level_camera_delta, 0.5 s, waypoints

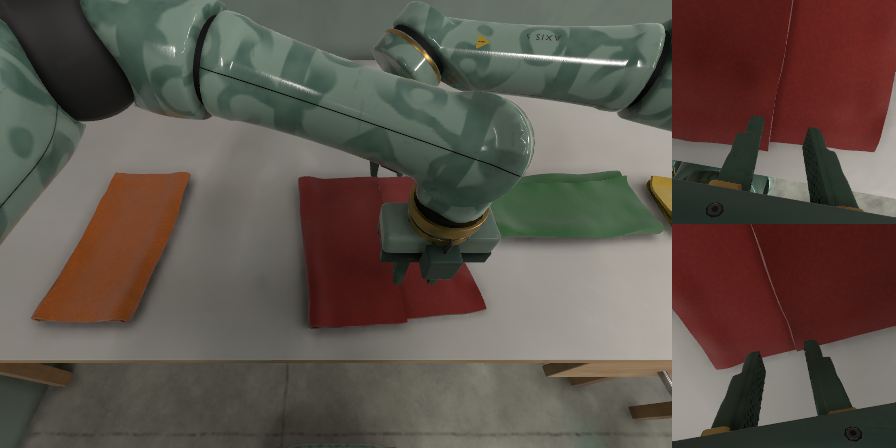R 86 363 377, 0 98 19, -100 0 0, 33. L 103 362 180, 1 100 0, 100 -1 0, 33. Base. Head 0 54. Camera 1226, 0 81 58, 100 0 0

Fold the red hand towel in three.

R494513494500494503500 L493514500500495504500 B500500500 E500501
